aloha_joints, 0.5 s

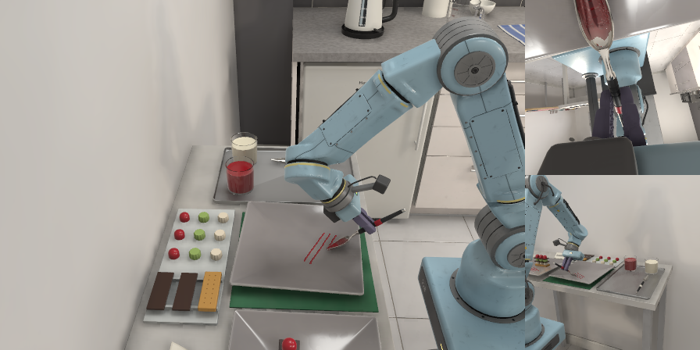R joints -3 20 -6 120 -29 100 -32, 342 -8 87, -68 4 -74, -6 -100 0, 9. Torso joints 434. Camera 507 718 728, 6 -81 -58, -100 -6 -2
[-0.044, 0.349, -0.099, 2.093, -0.503, 1.737, -0.552, 0.13, 0.434]

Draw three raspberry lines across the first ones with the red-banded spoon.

[-0.066, 0.364, -0.085, 2.069, -0.484, 1.747, -0.530, 0.01, 0.434]
